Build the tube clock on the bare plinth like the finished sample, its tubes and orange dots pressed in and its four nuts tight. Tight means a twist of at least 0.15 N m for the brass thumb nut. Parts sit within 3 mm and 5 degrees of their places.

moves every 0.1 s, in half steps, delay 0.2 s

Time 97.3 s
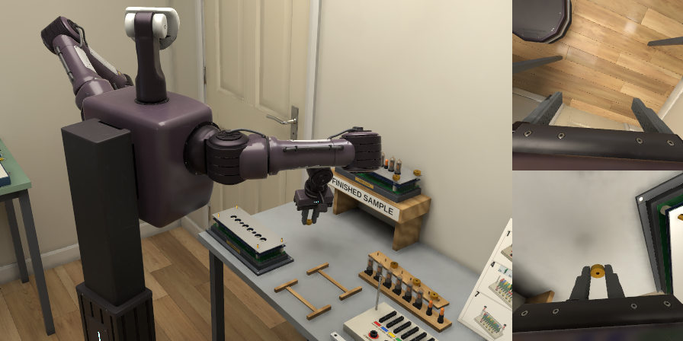C525 R540712619493595530403500476022e559615531 L386694687500600500423500563110e359572638

R406486547e474498576
R406484547
R406484547
R406484547
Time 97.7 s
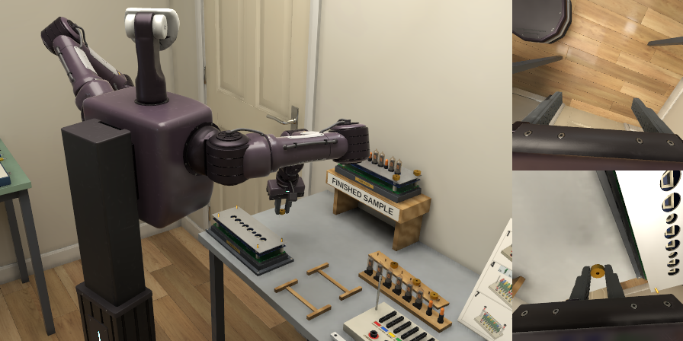C525 R519709630493595530403500476022e555615547 L386694687500600500423500563110e359572638

R406484547e449498578
R406488547
R411492546
R437512530
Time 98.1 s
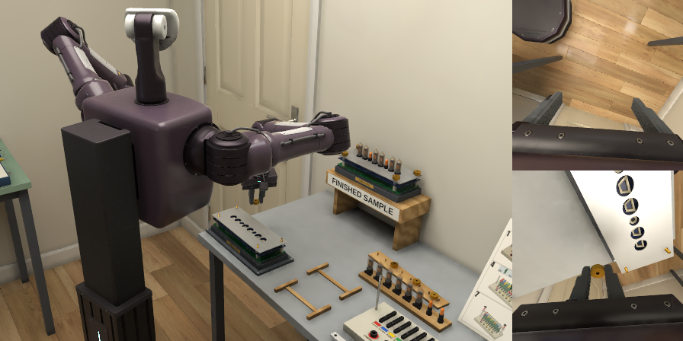C525 R498706641493595530403500476022e545616563 L386694687500600500423500563110e359572637

R470528513
R491522501
hold
R501498496
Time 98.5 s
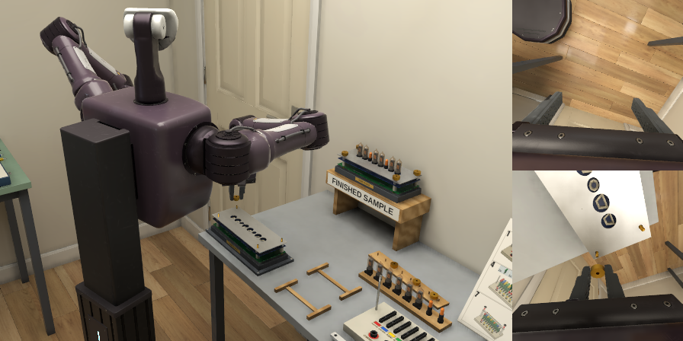C525 R483709648493595530403500476022e535619574 L386695687500600500423500563110e359572637

hold
hold
R503500491
R506500481
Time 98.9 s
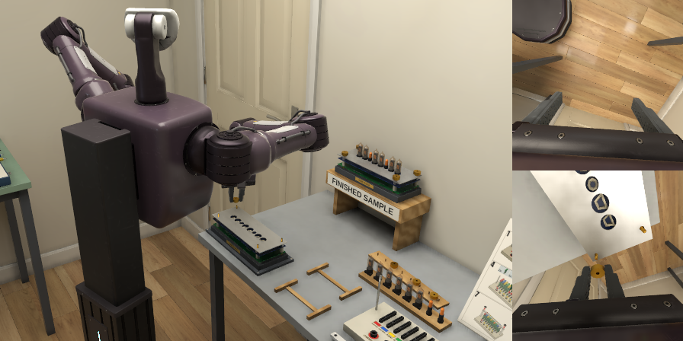C525 R483709648493595530403500476022e535620574 L387694687500600500423500563110e359572637

R507500479
R503500484
R501504492
R501506496
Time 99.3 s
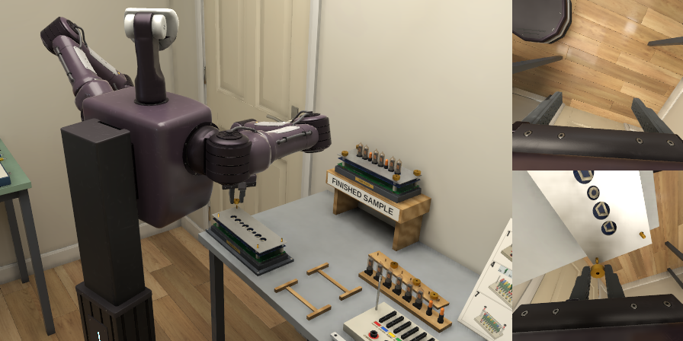C525 R484710646493595530403500476022e537620572 L386694687500600500423500563110e359572637

R501508498
R501508498
R499508496
R499508496
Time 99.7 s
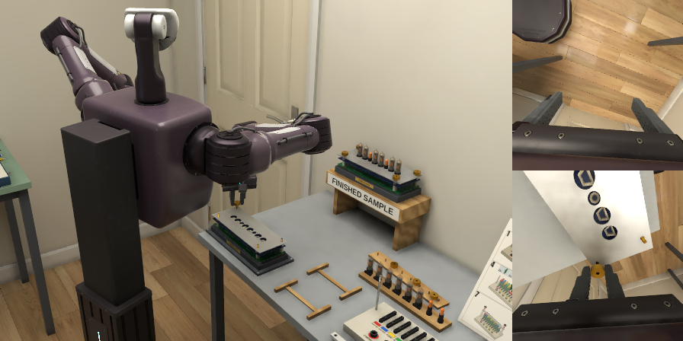C525 R485711645493595530403500476022e537621572 L386694687500600500423500563110e359572637

hold
hold
R501500496
hold
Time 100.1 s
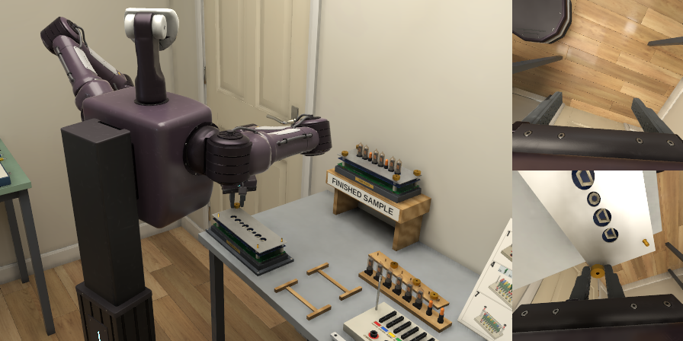C525 R484713645493595530403500476022e537622572 L386694687500600500423500563110e359572637

R501500496500500500516
hold
hold
hold
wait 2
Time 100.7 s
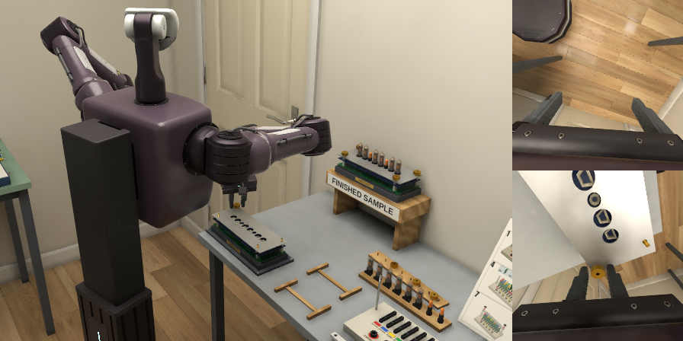C525 R485713645493595530403500476036e537622572 L386694687500600500423500563110e359572637

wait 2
R509478492498500499500e505482497
R524460485e511470491
R554468470496500499500e529474472
R581486453494500500500e544486450
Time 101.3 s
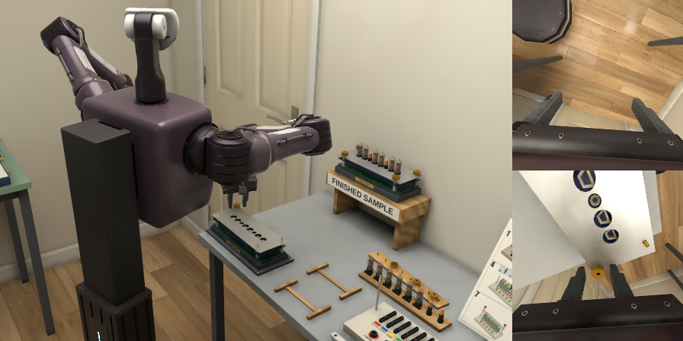C525 R485712644493595529403500476038e537620572 L386694687500600500423500563110e359572638

R594498447494500500500e544490443
R596506446492500497500e540492444
R594508447492500497500e532494448
R593508449494500498500e531492445
